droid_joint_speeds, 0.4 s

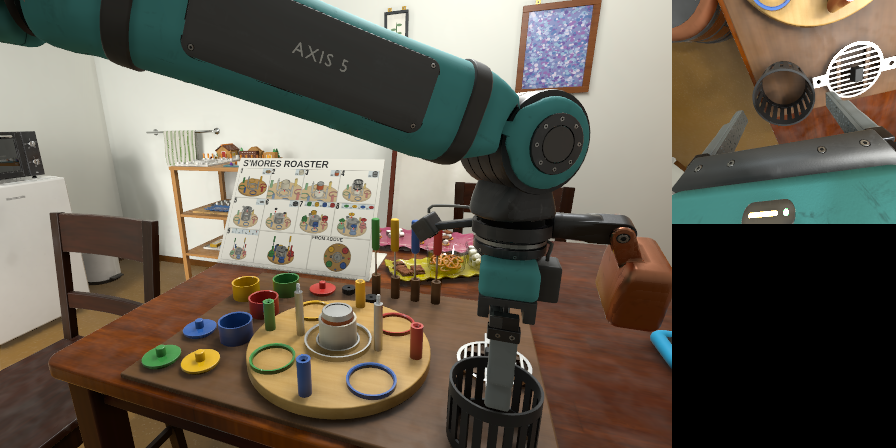R joints 53 0 109 0 71 35, 415 -464 114, 0 0 -100, 100 4 0, 110. Camera 36 -459 359, 87 41 -27, 42 -91 -3

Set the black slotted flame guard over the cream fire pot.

[0.00, 0.05, 0.12, 0.00, -0.16, -0.03, 0.00]
